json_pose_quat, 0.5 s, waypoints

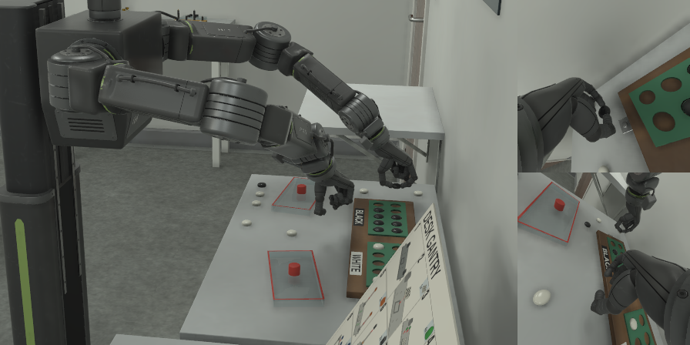R 506 34 832, 0 0 -100, 56 83 0, 17, tips 14 19 91, 14 60 92, 6 36 62, -8 34 55, -18 33 50. L 646 256 814, 0 0 -100, -98 -18 0, 9, tips 15 -24 90, 15 -53 92, 6 -37 55, -8 -34 50, -18 -34 45. Base. Camera 588 -1481 1456, -14 93 -33, 99 16 1
{"right": {"position": [0.506, 0.034, 0.832], "rotation": [0.002, 0.292, 0.956, 0.000], "gripper": 0.017, "thumb": [0.014, 0.019, 0.091], "index": [0.014, 0.060, 0.092], "middle": [0.006, 0.036, 0.062], "ring": [-0.008, 0.034, 0.055], "little": [-0.018, 0.033, 0.050]}, "left": {"position": [0.646, 0.256, 0.814], "rotation": [0.001, 0.767, -0.641, -0.001], "gripper": 0.009, "thumb": [0.015, -0.024, 0.090], "index": [0.015, -0.053, 0.092], "middle": [0.006, -0.037, 0.055], "ring": [-0.008, -0.034, 0.050], "little": [-0.018, -0.034, 0.045]}, "base": [0.000, 0.000, 0.000]}

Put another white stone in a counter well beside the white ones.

{"right": {"position": [0.431, 0.025, 0.811], "rotation": [-0.001, 0.256, 0.967, 0.000], "middle": [0.006, 0.037, 0.062], "little": [-0.017, 0.033, 0.049]}, "left": {"position": [0.646, 0.188, 0.819], "rotation": [0.002, 0.651, -0.759, -0.001], "gripper": 0.006, "thumb": [0.015, -0.025, 0.089], "index": [0.016, -0.049, 0.090], "middle": [0.006, -0.037, 0.056], "ring": [-0.008, -0.035, 0.050], "little": [-0.018, -0.034, 0.046]}}
